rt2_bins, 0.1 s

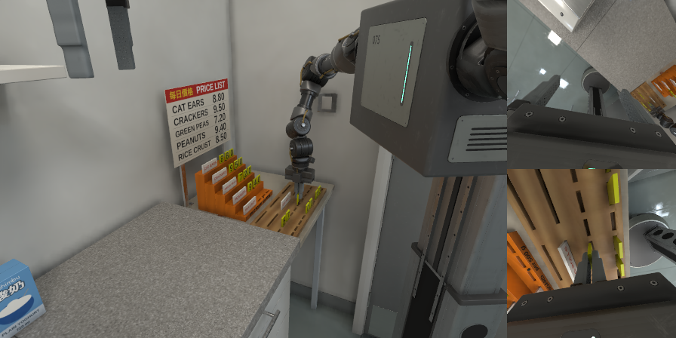R 196 -499 861, 1 0 -100, -87 49 -1, 5. L 564 220 1422, 0 0 -100, 0 -100 0, 110. Base. Camera 405 584 1435, -2 -92 -38, -100 3 -2

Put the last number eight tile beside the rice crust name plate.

0 136 126 139 128 128 128 255 128 128 128 128 128 128 0 128 128 128
